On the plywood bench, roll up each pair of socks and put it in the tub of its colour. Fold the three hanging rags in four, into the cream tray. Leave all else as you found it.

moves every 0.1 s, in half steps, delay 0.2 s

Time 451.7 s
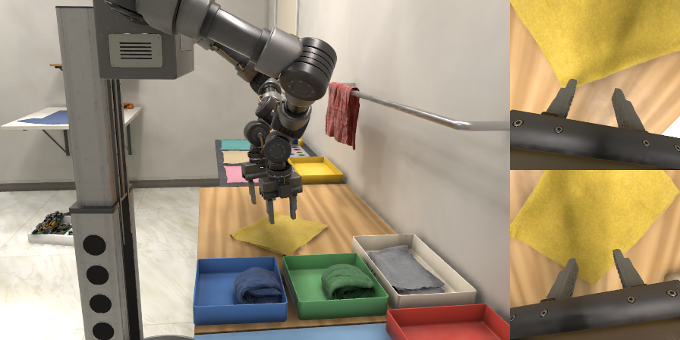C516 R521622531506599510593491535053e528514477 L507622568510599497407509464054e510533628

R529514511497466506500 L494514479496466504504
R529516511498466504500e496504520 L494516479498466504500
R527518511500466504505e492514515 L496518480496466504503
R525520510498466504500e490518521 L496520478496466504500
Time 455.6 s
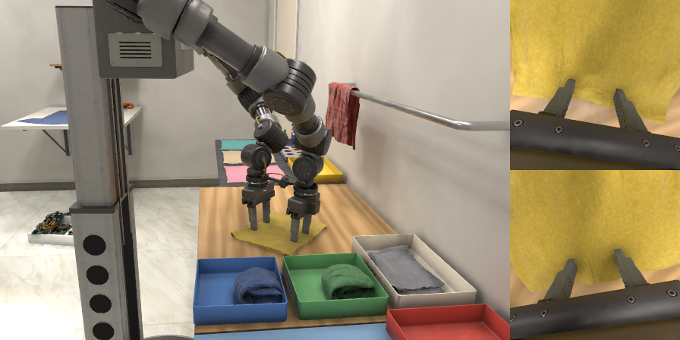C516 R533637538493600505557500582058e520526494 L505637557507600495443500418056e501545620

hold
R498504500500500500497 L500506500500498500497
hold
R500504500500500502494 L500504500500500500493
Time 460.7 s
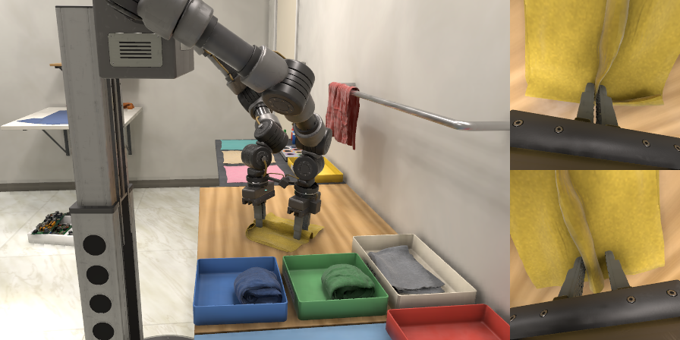C516 R534637540493600505557500582031e519526496 L505637557507600495443500418005e501545620

hold
hold
hold
R500504500500500502494
hold
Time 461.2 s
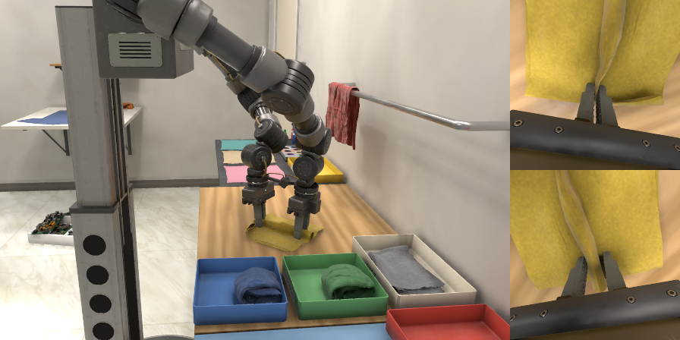C516 R534637540493600505557500582026e519526496 L505637557507600495443500418005e501545620

R500506500500500500493
hold
R500504500502500500492
hold
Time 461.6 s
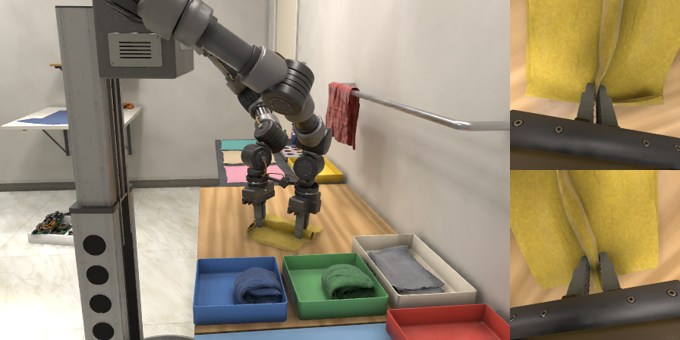C516 R534637540493600505557500582016e519526496 L505637557507600495443500418005e501545620

R502506500500500500494
R502506500500500500494
R502506500500500500495
R502506498500500500495
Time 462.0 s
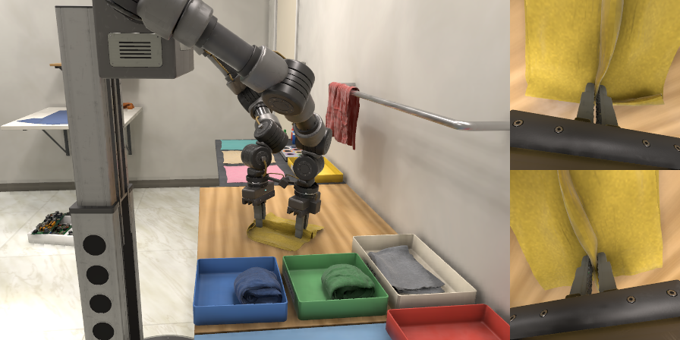C516 R534637540493600505557500582010e519526496 L505637557507600495443500418005e501545620

R502504498500500500500
hold
hold
R502504498500500500490
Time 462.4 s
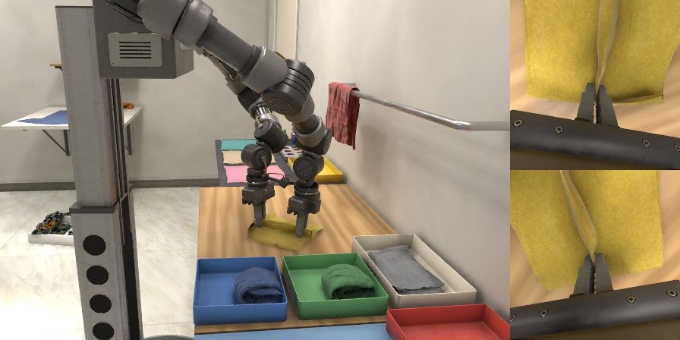C516 R534637540493600505557500582004e519526496 L505637557507600495443500418005e501545620

hold
hold
R502496498500494500500 L500498500500494500500
R502488498500490500500 L500488500498488500500
R502474500500490500500 L500474500
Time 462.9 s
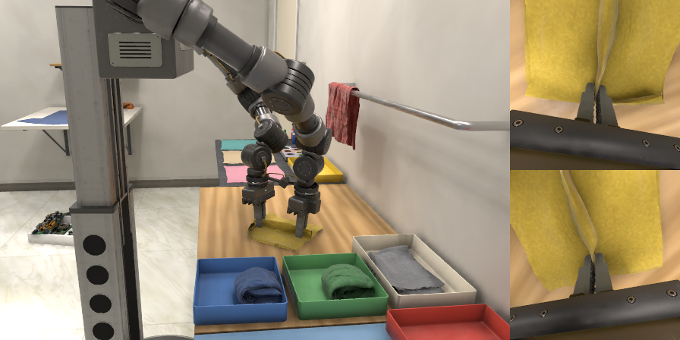C516 R534637540493600505556500583004e519526496 L505637557508600495444500417005e501545620

R500462500 L498464502
R500456500 L498458500500500502490
R500456498 L498456500
R500458498 L500458500
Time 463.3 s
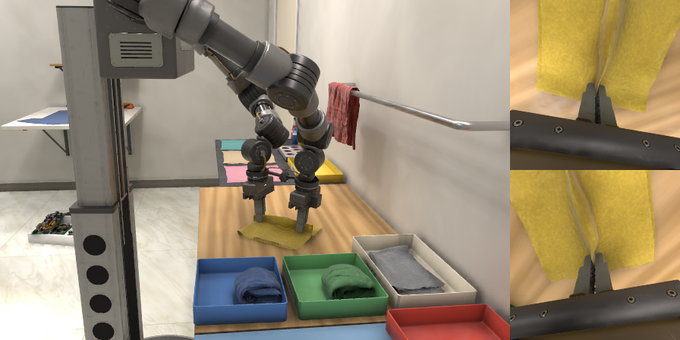C516 R534632540492600505552500585004e522523494 L505632557508600494448499415003e501545621

R502458500 L502458500502500500500e529474491
R502458500 L502458500e540462486
R504456500502502498500 L504456500502500498500e546454482
R504454498 L506454503504502498500e544452482
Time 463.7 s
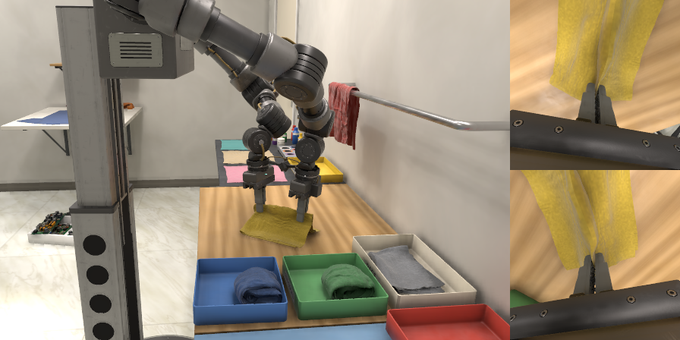C516 R534624540493600505552500585004e525517490 L506624557508600495448499415003e504542621

R506454499504502498500 L508454503504504498500e544448478
R508456499504502498500 L508456503506504499500e545444476
R510458499504504496500 L510460503506504499500e543442474
R510462499504506496500 L512462503506504499500e539442474
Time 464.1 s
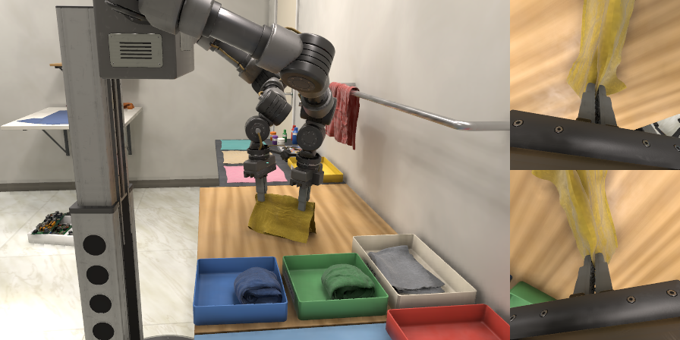C516 R535614540494600507554497584004e529511485 L507614558509600497446502416003e515530617

R510464499504506496500 L512464503504504498500e537442475
R510468499504504496500 L514466503506504497500e532448477
R510470497504506496500 L514470503506506497500e524456476
R512472497506506497500 L518472504506508497500e522454476
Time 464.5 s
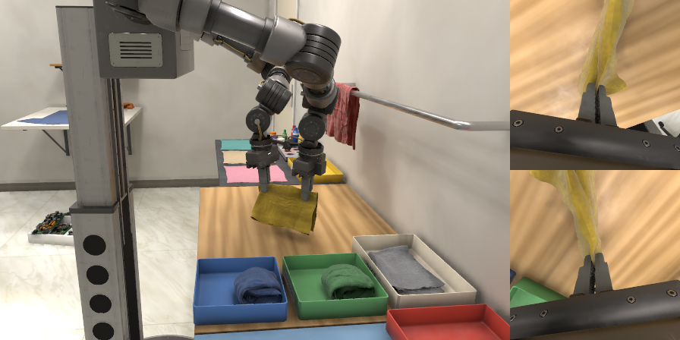C516 R537607540497599510556493582004e531507481 L509607558511599500444506417003e522519612

R515474495507508495500 L518474504506508497500e525446474
R517476494507510495500 L522474502507510495500e525440470
R517474492507512495500 L526476503509512495500e521442466
R521476490509514495500 L528476503509514495500e519440468
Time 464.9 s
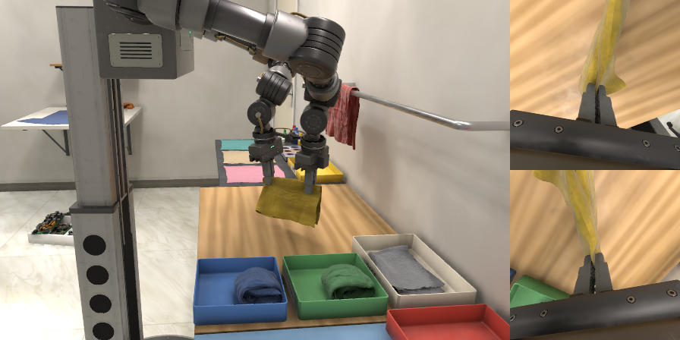C516 R539602539500599514560489580004e531504477 L513602559513599503441510420003e525512609

R521476490509514493500 L532476503509514495500e517440468
R523478488509516493500 L534476503509516493500e513450473
R523478488509516491500 L536478501509516493500e508464481
R525478486509518491500 L540478502509518491500e506472484
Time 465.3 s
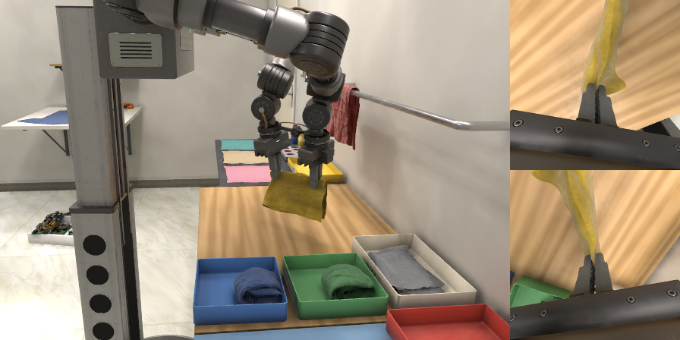C516 R543598537505598519566483573004e532502471 L518598559518598507434517427003e529501603

R526480484509520491500 L542480502509518491500e505474488
R528482485509520491500 L544482500509520489500
R530484483509522489500 L546484498509522489500
R530486483509522487500 L550486499509524489500
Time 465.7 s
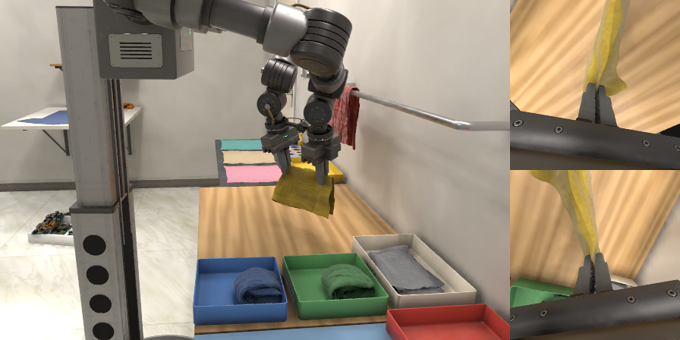C516 R549593534514596524574474562004e531501462 L527593560525596510426526437003e530493599

R530486481507524487500 L554486501509524489500
R530488483507524487500 L554488499509524487500
R530490485507524487500 L554490499507524487500
R525494486507522489500 L546492498505520486500
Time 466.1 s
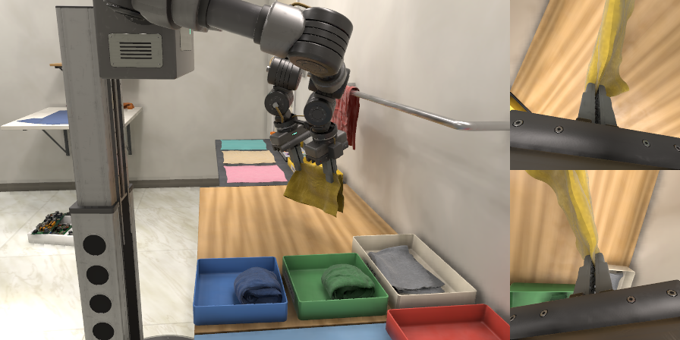C516 R554591531526593526580464549004e530501456 L537591559534593511420535451003e531490598

R521494490505516490500 L536494499505516490500
R513498495503510494500 L520498500
hold
L500500500
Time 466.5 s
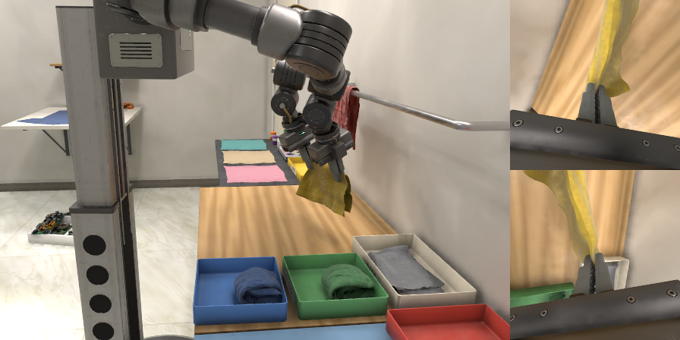C516 R559590529534590526582458538004e529503453 L545590559541591510417542462003e531489598

hold
hold
hold
hold
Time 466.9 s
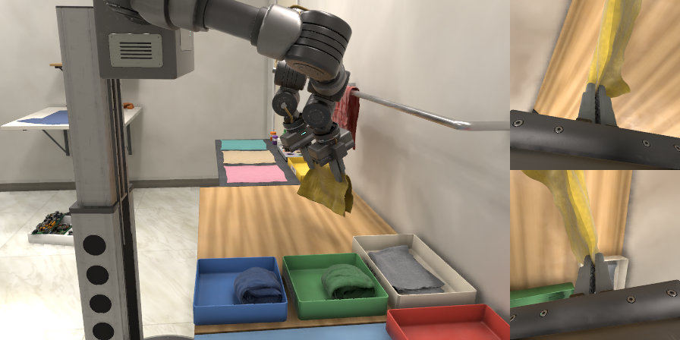C516 R559590529535590525583458537004e529503453 L545590559541591510417542462003e531489598

hold
hold
hold
hold
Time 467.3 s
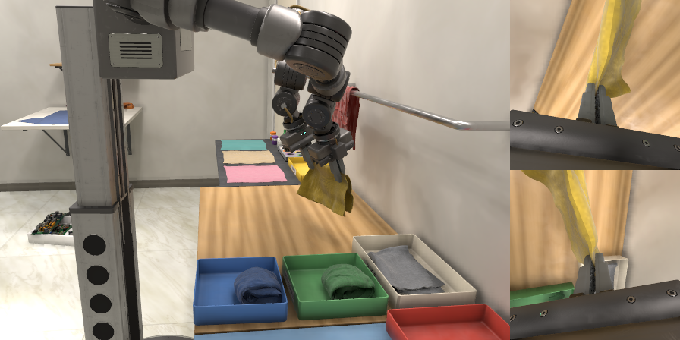C516 R559590529535590525583458538004e529503453 L545590559541591510417542462003e531489598

hold
hold
B500500495
B500500481
R498498496 B500500463
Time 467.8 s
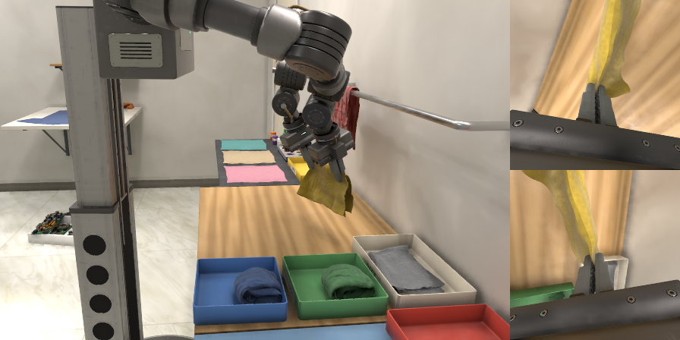C516 R559590529535590525583458538004e529503453 L545590559541591510417542462003e531489598

Re502492498 B500500447
L499498492 B500500437
R499500494 L499498494502502498500 B500500433
B500500436
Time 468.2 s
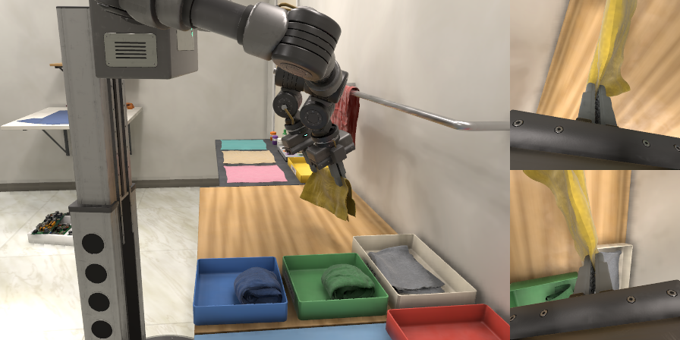C516 R556590513537590521586458528004e516502439 L546590545542591505414541471003e538489582

B500500447
B500500462
R502498504 B500500480
R504500504 L501500506
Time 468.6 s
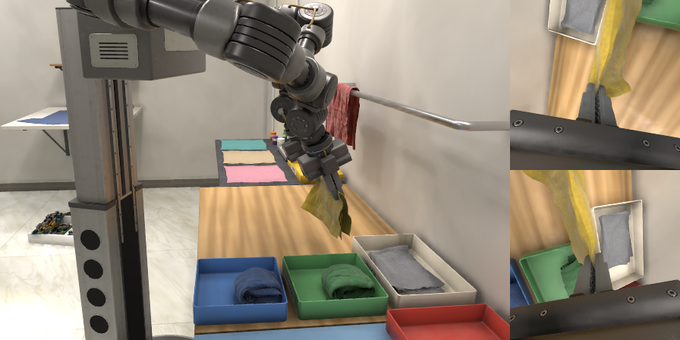C516 R550590491540590515590458514004e501502427 L545590524543590498410542486003e542489566

R504500504
R502500504 L502500504
hold
hold
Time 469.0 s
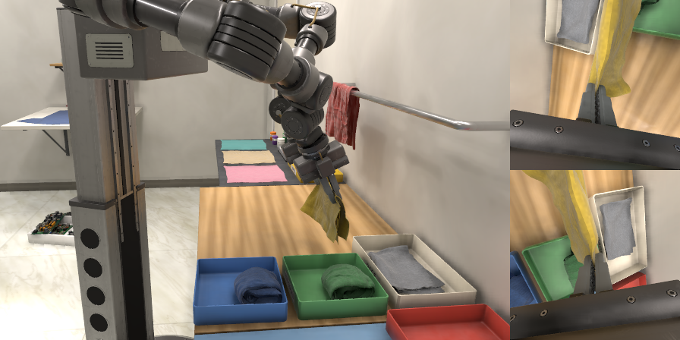C516 R548590488541590514590458511004e497502425 L544590521543590496410542490003e543489562

hold
hold
hold
hold
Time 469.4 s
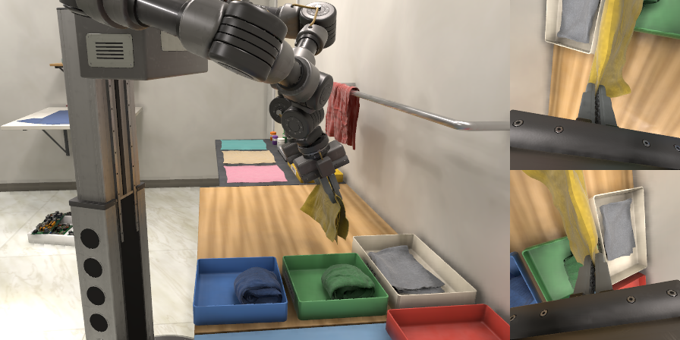C516 R548590488541590514590458511004e498502425 L544590521543590497410542489003e543489562

hold
hold
R500498500 L500498500
R500498500e502504498 L500498500e502502500
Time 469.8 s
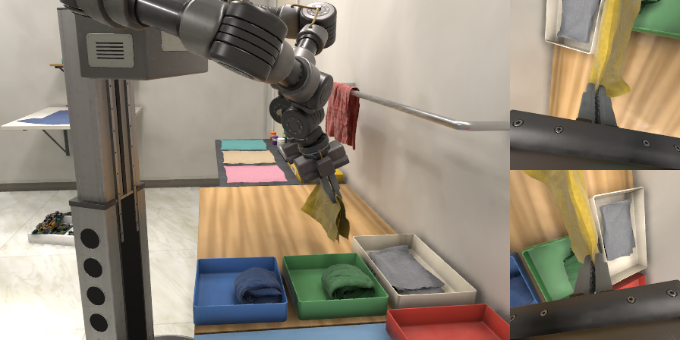C516 R548590488541590514590458511004e498502425 L544590521543590497410542489003e543489562

Re502506496 Le502504500
Re504510496 Le504506500
Re504508496 Le504504500
Re504512496 Le504506500
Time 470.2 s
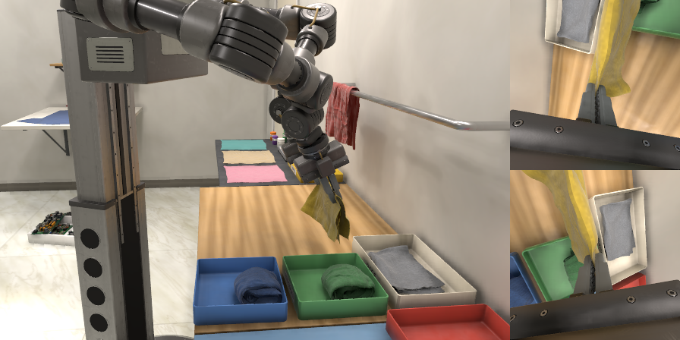C516 R548589488541590514590458511004e498503425 L544589521543590496410542489003e543490562

R500496500e504510496 Le504506500
Re504512496 Le502508502
Re504510496 Le502508502
Re504512496 Le502506502
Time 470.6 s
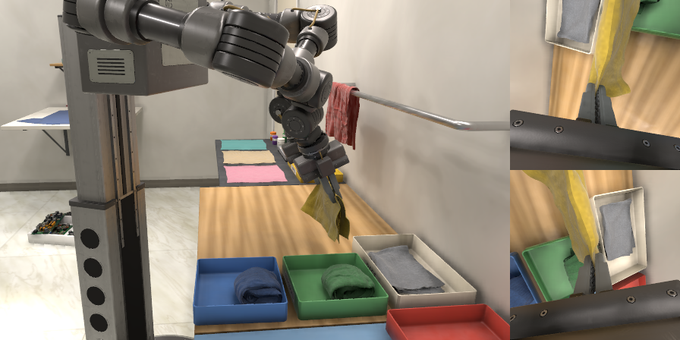C516 R548589488541590514590458511004e499505424 L544589521543590496410542489003e544491562

Re504512496 Le502508502
Re504512496 Le502508502
Re504512498 Le500508504
R500500500e504512498 Le500508504
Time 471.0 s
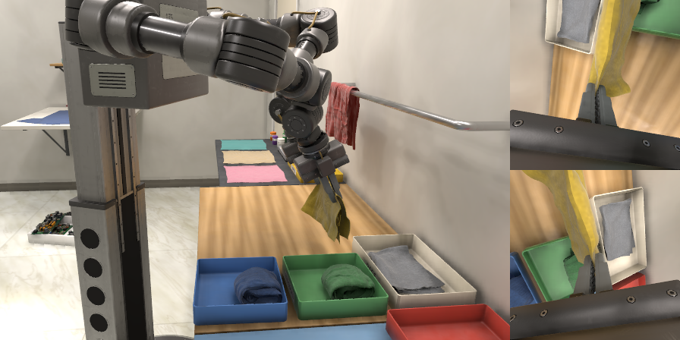C516 R548589488541590514590458511004e500508423 L544589521543590496410542489003e544493563

Re502512498 Le498510504
R500500500e502512498 Le498506504
Re502510498 Le498506504
hold
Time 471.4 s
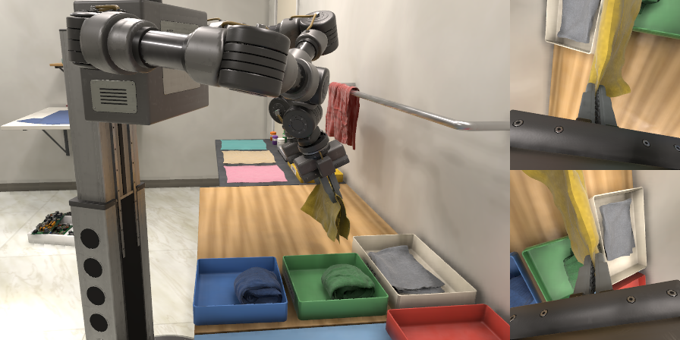C516 R548589488541590514590458511004e500509423 L544589521543590497410542489003e544494564

R500500500e500504500 L500502500e500504502
hold
hold
hold
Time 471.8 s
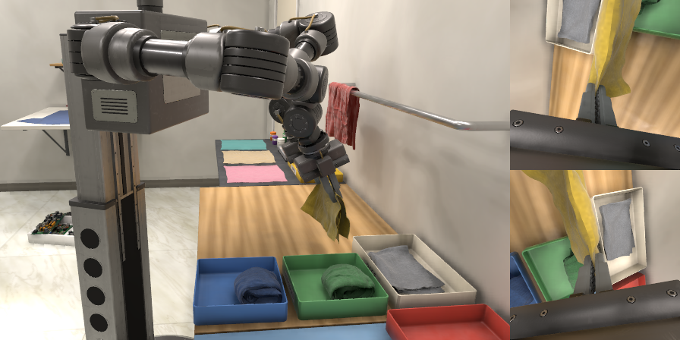C516 R548589488541590514590458511004e500511423 L544589521543590497410542489003e544495564

hold
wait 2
R509500495500500498500 L508500497500500498500
R521500490500500496500 L521500490500498496500e493488489
R536500481501500492500 L536500483501498492500e488478481
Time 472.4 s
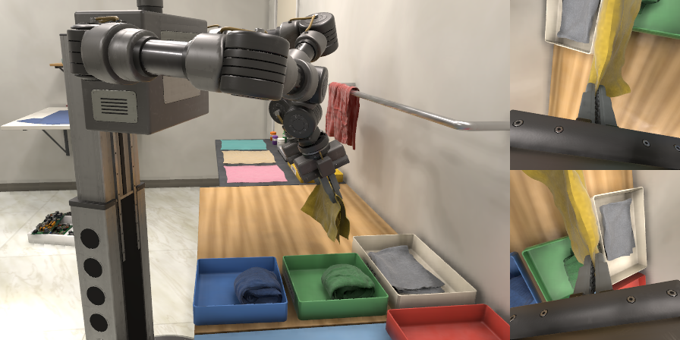C516 R548590488541590514590458511004e500511423 L544590521543590497410542489003e544495564

R546502476501500490500 L546500476501500490500e484474474
R553500473501500488500 L553498475501500490500e488484479
R555502473501500488500 L555500475501500488500
R555502475503500488500 L554500477501500488500
